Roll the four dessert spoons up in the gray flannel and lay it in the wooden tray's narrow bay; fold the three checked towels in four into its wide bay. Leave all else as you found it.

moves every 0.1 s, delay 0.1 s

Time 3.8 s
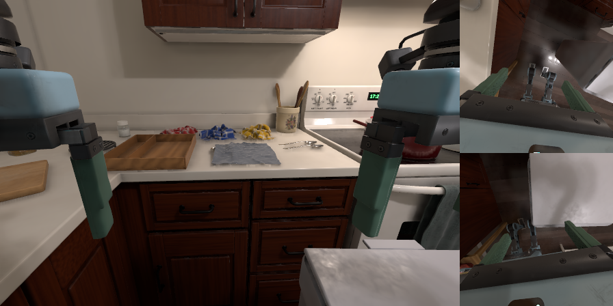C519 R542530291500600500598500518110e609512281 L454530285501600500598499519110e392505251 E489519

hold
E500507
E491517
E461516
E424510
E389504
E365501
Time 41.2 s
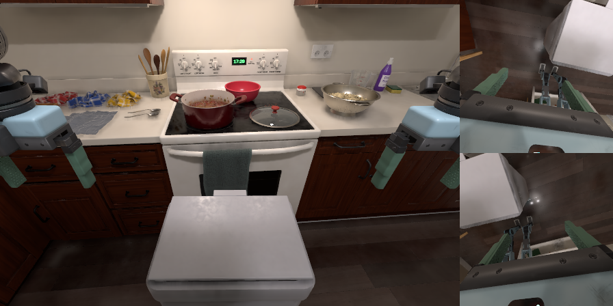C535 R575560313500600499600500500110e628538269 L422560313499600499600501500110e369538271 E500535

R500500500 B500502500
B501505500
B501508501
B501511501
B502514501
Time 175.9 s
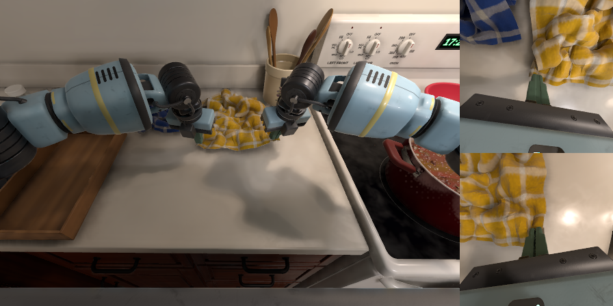C549 R531607362493595530597500524001e596552299 L474607358505597525598500480000e407550302 E500549

R500500500 L502502500494501501518
L503503501491502502500
L503504501489503503522
L504505500488503503500
L504506500489502503500
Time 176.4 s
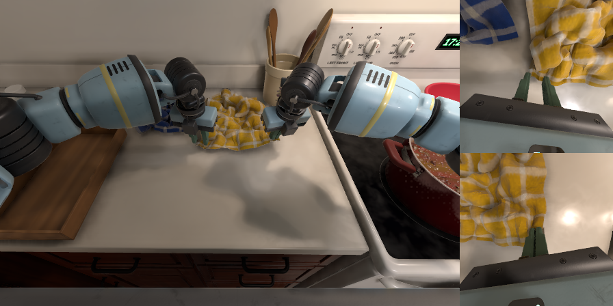C549 R531607362493595530597500524001e596552299 L475608358502600510597501476029e416551304 E500549

L502508500493502502500
L501510500497501501500
L500510500
L500507500
L500503500500500500500
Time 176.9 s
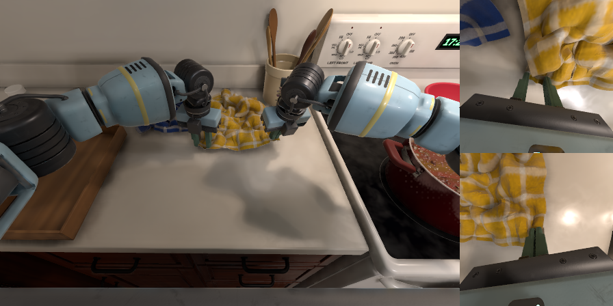C549 R531607362493595530597500524001e596552299 L476613358499600500597501474029e421552305 E500549

L500501500
hold
hold
L500501500
L500502500
L500503500
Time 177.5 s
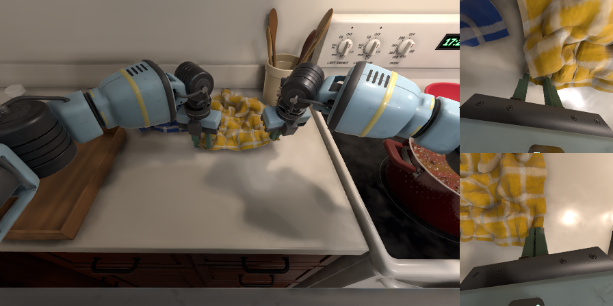C549 R531607362493595530597500524001e596552299 L476614358499600500597501474029e421553305 E500549

L500503500
L500504500
hold
L500504500499500500497
L500503500
hold
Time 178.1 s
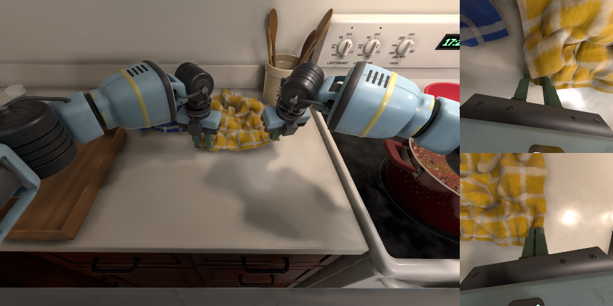C549 R531607362493595530597500524001e596552299 L476614359500600500597500474026e421553305 E500549

hold
L500503500500500500496
hold
L500503500500500500497
hold
L499503500500500500497
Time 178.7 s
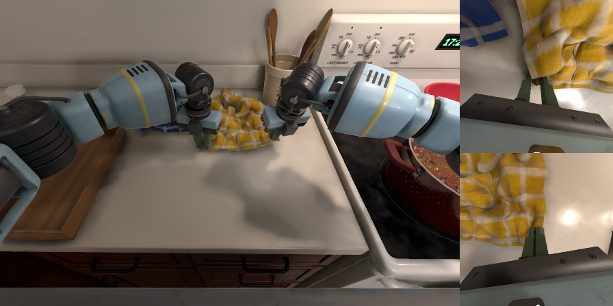C549 R531607362493595530597500524001e596552299 L476614359500600500597500474019e421553305 E500549

R500500500
hold
hold
L499503500500500501497
hold
L500504500
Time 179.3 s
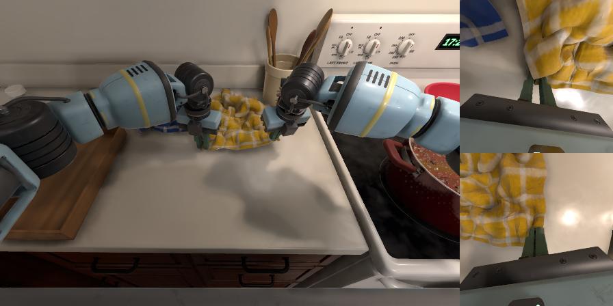C549 R531607362493595530597500524001e596552299 L476614359499600500597501474013e421553305 E500549

L500504500499500500500
L499503500
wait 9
L499504500
hold
hold
L499503500
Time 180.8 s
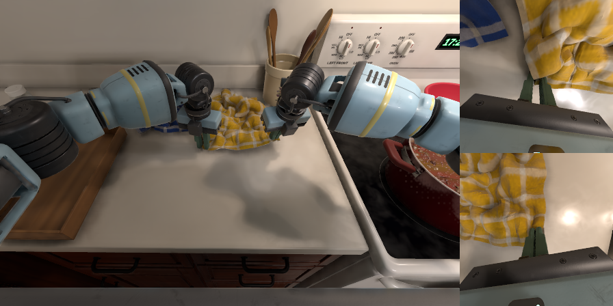C549 R531607362493595530597500524001e596552299 L476614359500600500597500474013e421553305 E500549

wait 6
L499504500
hold
hold
L499503500
hold
hold
hold
hold
hold
L499504500
hold
hold
L499503500
hold
hold
hold
hold
hold
L499504500
hold
hold
L499503500
hold
hold
hold
hold
L499504500500500500496
hold
hold
hold
L500503500500500501497
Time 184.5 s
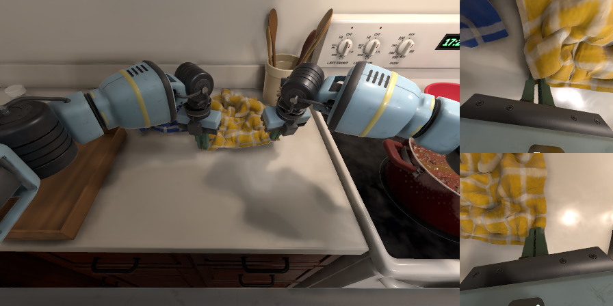C549 R531607362492595530597500524001e596552299 L476614359500600500597500474009e421553305 E500549

hold
L499503500499500500504
hold
L499504499500500500495
hold
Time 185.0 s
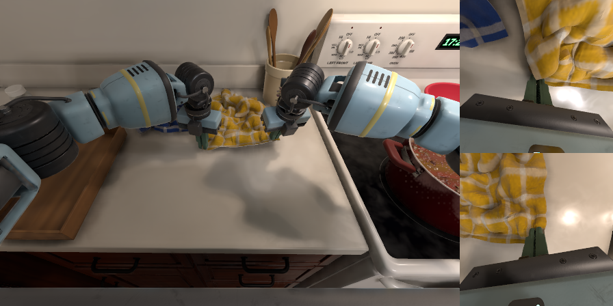C549 R531607362492595530597500524001e596552299 L476614359500600500597500474003e421553305 E500549

L499503500
hold
L499504500
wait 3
R499498496500502500500 L498497497501498500500
R499495492500504500500 L497490493503496500500
R498491487500505499500 L495480490505494499500
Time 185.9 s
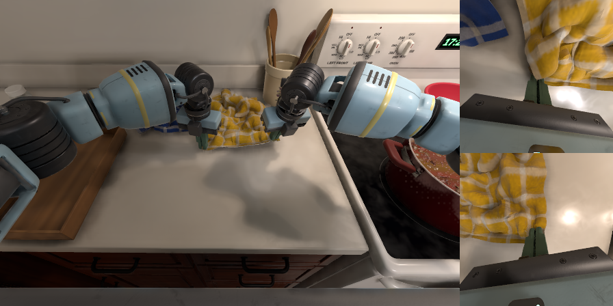C549 R531606360493595530598500522001e597551298 L475613357500600502597501476002e418552305 E500549

R498488482500506499500 L494474488506492499500
R497484482501507500500 L494472486507492499500
R497480483502506500500 L495472485507494499500
R497476483503505500500 L496472485507495499500
R497475483503504500500 L496472486507496499500
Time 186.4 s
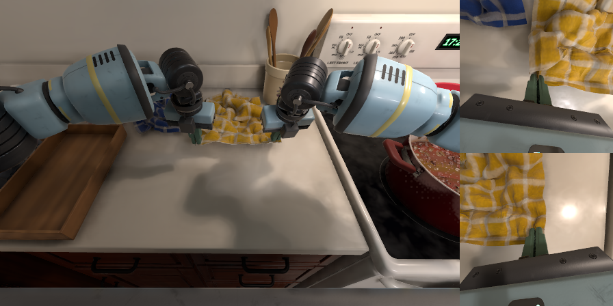C549 R529597352497594533599500511001e599547297 L473598350501599515599501489002e406545302 E500549

R496474484503504500500 L495472485508496500500
R496473484503504500500 L495472485508496500500
R496473485503504500500 L496472486508496499500
R497473485504504500500 L496472487508496499500
R497472486504503500500 L497471488508497500500
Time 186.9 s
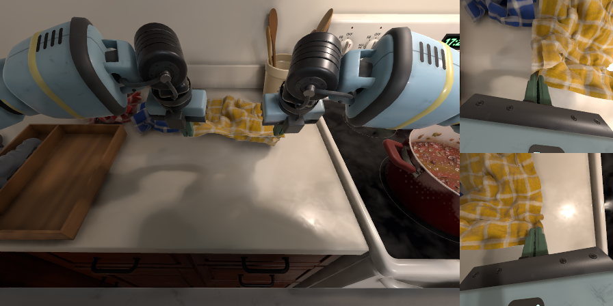C549 R527584344499592539600500504001e600541297 L471584343501596529600501496002e400539299 E500549

R498471488505502500500 L498470489508497500500
R498470491506502500500 L498469490508498500500
R499469492506501500500 L498469492508499500500
R499469493506500500500 L499469494508499500500
R500468495507501500500 L500468495509499500500
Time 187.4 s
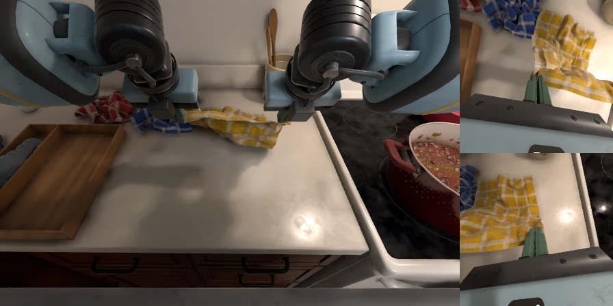C549 R526567337500588548600500500001e600533296 L469567337500590544600500500002e396530296 E500549

R500467495508501500500 L500467495509500500500
R500467495508500500500 L500467495509500500500
R500467495508500500500 L500467495509500500500
R500467495508500500500 L501467495509500500500e500481494
R500467495508500500500e500477492 L500467495509499500500e501480494
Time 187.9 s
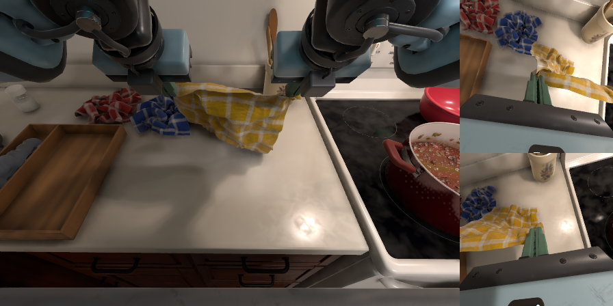C549 R526546334500579562600500500001e600522294 L470547334500580560600500500002e396519293 E500549

R500468496507500500500e502471488 L500468495509500500500e500482494
R500475496506500500500e500477490 L500474496507500500500
R500482497505500500500 L500481498505500500500
R500491499 L500492500
L500497500
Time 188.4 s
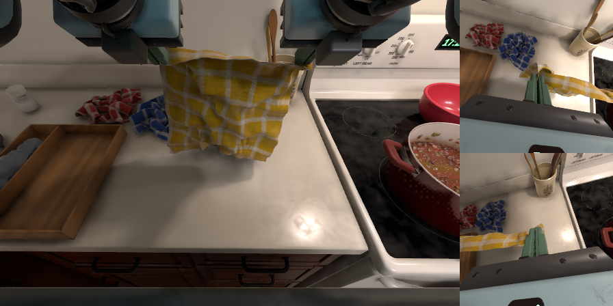C549 R526533332500571571600500500001e601512290 L470533332500571570600500500002e396513291 E500549

hold
L500500500
hold
hold
hold
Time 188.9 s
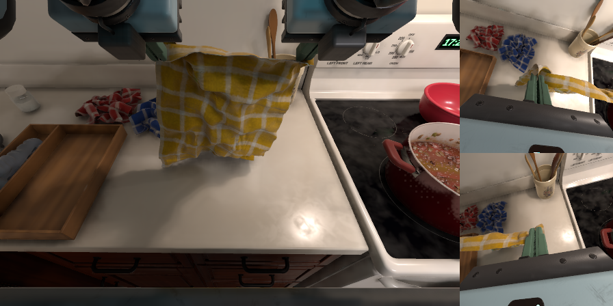C549 R526532332500571571600500500001e601512290 L470532332500571570600500500002e396513291 E500549

hold
hold
hold
hold
hold
